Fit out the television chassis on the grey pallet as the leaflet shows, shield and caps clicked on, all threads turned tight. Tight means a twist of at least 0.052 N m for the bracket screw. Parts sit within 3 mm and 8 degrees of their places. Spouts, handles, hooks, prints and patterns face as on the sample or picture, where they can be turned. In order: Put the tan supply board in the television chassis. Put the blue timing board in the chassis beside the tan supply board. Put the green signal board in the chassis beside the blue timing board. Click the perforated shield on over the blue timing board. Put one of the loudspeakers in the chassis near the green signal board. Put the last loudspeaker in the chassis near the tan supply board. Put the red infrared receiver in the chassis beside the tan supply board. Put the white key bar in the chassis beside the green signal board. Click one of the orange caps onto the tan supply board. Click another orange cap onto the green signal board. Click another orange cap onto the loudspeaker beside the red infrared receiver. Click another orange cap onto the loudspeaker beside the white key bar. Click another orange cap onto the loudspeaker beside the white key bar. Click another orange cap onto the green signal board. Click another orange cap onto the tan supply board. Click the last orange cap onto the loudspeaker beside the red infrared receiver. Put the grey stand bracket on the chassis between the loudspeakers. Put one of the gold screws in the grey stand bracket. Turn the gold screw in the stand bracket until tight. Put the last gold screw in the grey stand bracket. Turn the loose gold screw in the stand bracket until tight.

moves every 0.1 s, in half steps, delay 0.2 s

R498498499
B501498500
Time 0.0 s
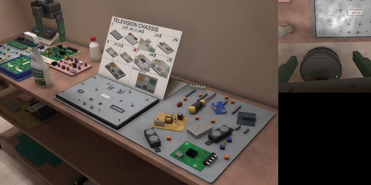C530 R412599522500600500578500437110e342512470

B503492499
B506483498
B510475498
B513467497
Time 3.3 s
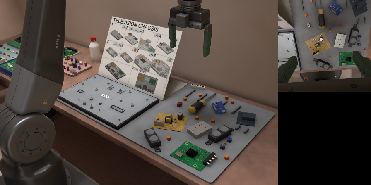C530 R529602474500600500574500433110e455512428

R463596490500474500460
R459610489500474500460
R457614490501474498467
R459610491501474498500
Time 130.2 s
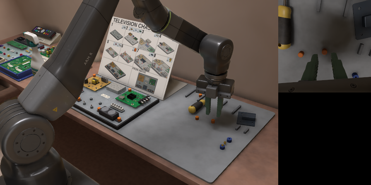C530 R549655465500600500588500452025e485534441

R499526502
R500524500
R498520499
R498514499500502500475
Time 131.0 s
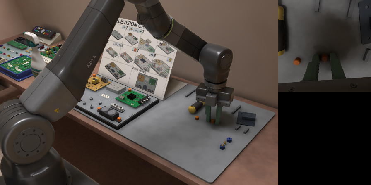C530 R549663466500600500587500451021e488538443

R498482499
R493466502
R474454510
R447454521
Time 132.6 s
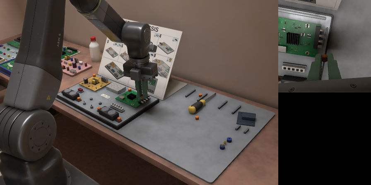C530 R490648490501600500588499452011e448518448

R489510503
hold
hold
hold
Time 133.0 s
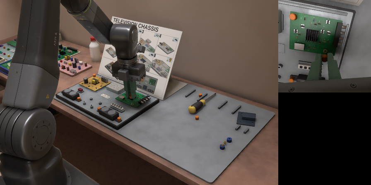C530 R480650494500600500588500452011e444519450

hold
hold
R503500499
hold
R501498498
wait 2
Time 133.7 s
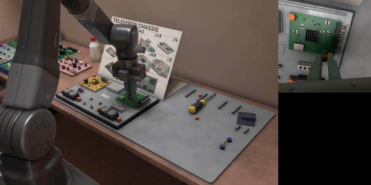C530 R480651494500600500588500452011e444519451

R499506497
R499514497
R501518498
R501518498
R499514497
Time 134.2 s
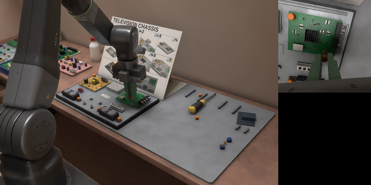C530 R480652494500600500588500452011e444519452

R499512497
R499510497
R499510497
R499516497
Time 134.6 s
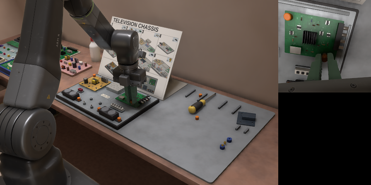C530 R480656494500600500588500452011e446521454

R499518497
R499524497
R499528497
R499530497
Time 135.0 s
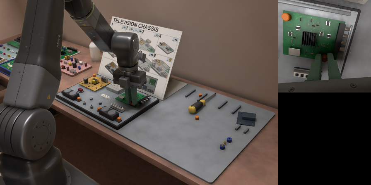C530 R480657494500600501588500452011e446522455

R499532497
hold
hold
R499516496
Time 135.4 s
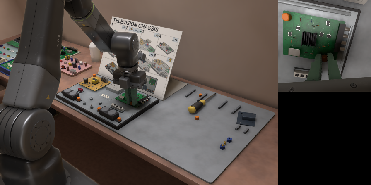C530 R480658494501600501588500452011e446522456

R499502496497500501510
R499500496497500501508
hold
hold
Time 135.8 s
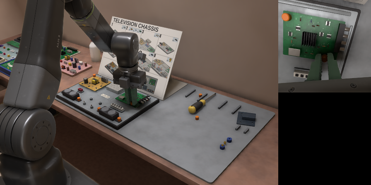C530 R480657494500600500588500452011e446522455

hold
hold
R500494500
R500480500
R503464497
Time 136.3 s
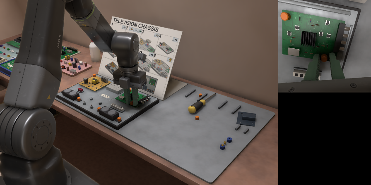C530 R480658494500600500588500452019e446522455

R523458488
R549462478500500500506
R582478467
R604494458
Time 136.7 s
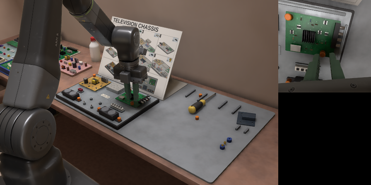C530 R482651493500600500588500452019e445519451

R614504452
R616506451
R616506451
R612508452
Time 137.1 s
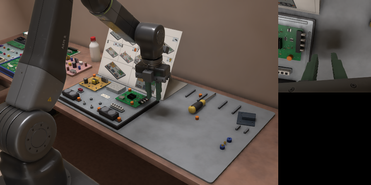C530 R504649485500600500588500452025e457520446

R599508458
R582510467
R553514477
R527518488
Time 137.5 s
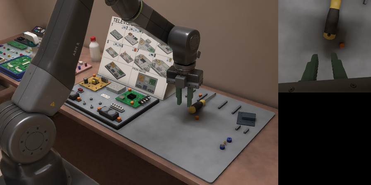C530 R528651475499600500588501452025e471526443

R509510497
hold
hold
hold
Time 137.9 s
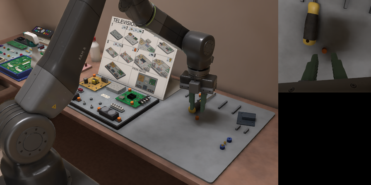C530 R536654472500600500588500452025e477530443

R498500499
hold
R496500499
hold
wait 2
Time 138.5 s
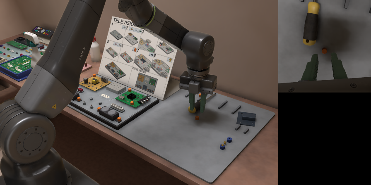C530 R536654472500600500588500452025e477530443

R500510500
R499522502
R499530502
R500532500
R498528499
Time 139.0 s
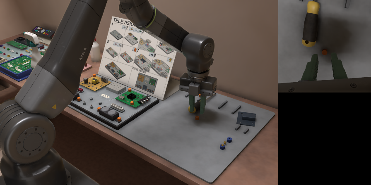C530 R536657472500600500588500452025e478531444

R498516499500502500475
R498506499
hold
hold
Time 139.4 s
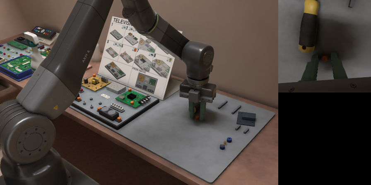C530 R536663472500600500587500452025e481535446

hold
hold
R498496499
R498480499
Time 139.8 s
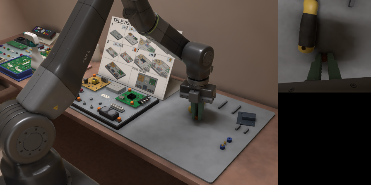C530 R536663472500600500587500451011e481535446

R496462501
R477448514
R451444528
R420458548
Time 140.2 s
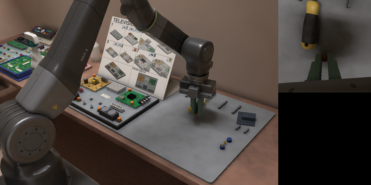C530 R535657473500600500587500451011e479532445

R395476561
R386488568
R385492570
R383494570
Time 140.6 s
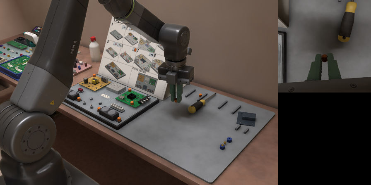C530 R520650482500600499587500451011e466525446

R384496568
R384496568
R386494569
R386494569
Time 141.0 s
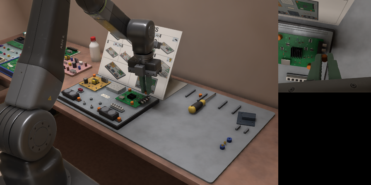C530 R491649500500600499587499451011e451522452

R385494570
R386494569
R388496567
R400500558
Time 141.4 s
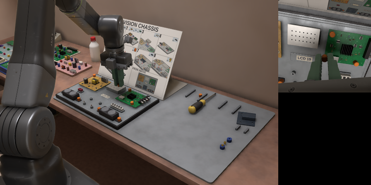C530 R469648513500600499587499451011e437522458

R418504547502498501500
R448510532
R474516515
R492512504
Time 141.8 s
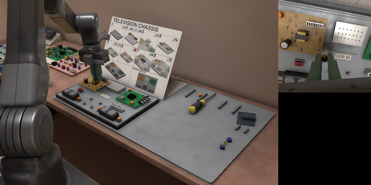C530 R447648527500600500588499452011e425525463

hold
hold
hold
hold
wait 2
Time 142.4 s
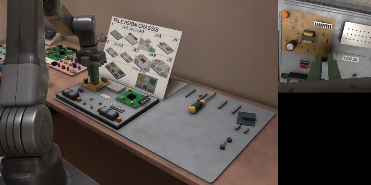C530 R443651529500600500588500452011e424527466

R501496496
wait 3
R503508499
R502516501
R500518500
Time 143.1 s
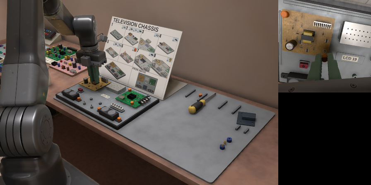C530 R443650529500600500588500452011e424527466

R501516498
R501514498
R501512498
R501510498
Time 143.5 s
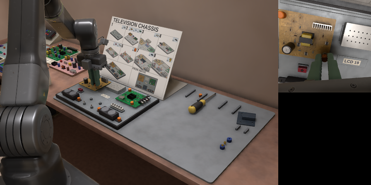C530 R444654529500600500588500452011e424529468

R501510498
R501516498
R501520498
R501528498
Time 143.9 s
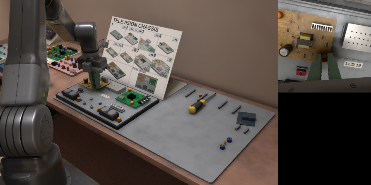C530 R444657529500600500588500452011e424530470

R501532498
R501534498
R501536498
hold
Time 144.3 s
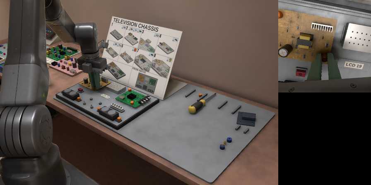C530 R443657529500600501588500452011e424530470

hold
R501518498
R501502498499500502510
R501498498499500502508
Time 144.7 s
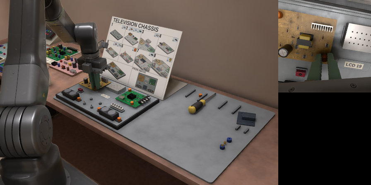C530 R444657529500600501588500452011e424531470

hold
hold
R501494498
R501480498
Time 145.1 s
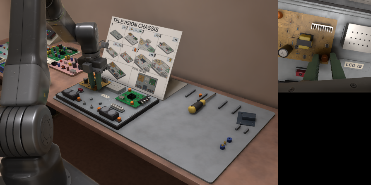C530 R444658529499600500588500452019e424530470

R501462496
R504436495
R511416491500500500506
R537418476501494498500
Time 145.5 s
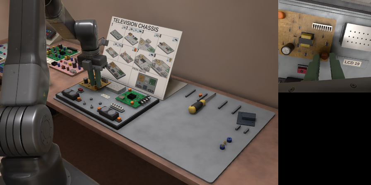C530 R444653529499600500588500452019e424528467

R567434462501484498500
R590460449502474501500
R603484440502468501500
R609496436503464499500
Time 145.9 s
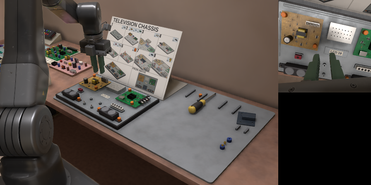C530 R452637524500600501590500457019e428520456

R610498438503462497500
R610500439503462499500
R608500438503464499500
R609498436503464499500
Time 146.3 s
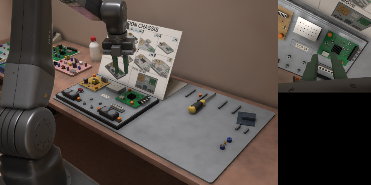C530 R475635511500600503598501483025e438517449

R609498436503462499500
R608500438503462499500
R609500442503462499500
R611502460503462499500
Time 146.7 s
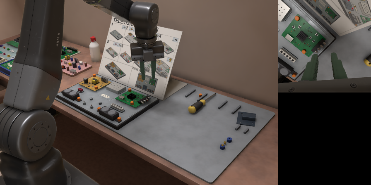C530 R500635498499600505599501511025e450517444

R614504486502462501500
R607508528502462501500
R595514564503464499500
R576528583503464499500
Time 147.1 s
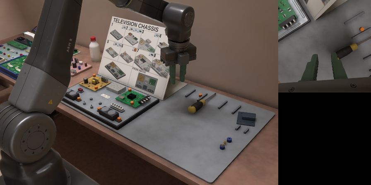C530 R522635489497600506593501536025e465522443

R560542580504464501500
R537560556504468501500
R518572529502476501500
R505560512503486499500
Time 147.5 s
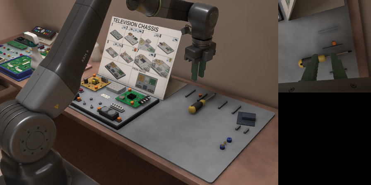C530 R542640503494600507580501560025e479540455

R499540502
R496518499
R498504499500500500500
hold
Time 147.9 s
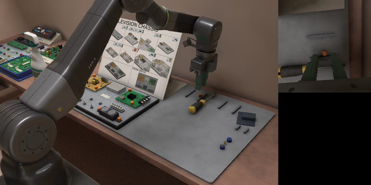C530 R546655509492599507569500572025e484549460

hold
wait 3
R496500499
hold
R498498499
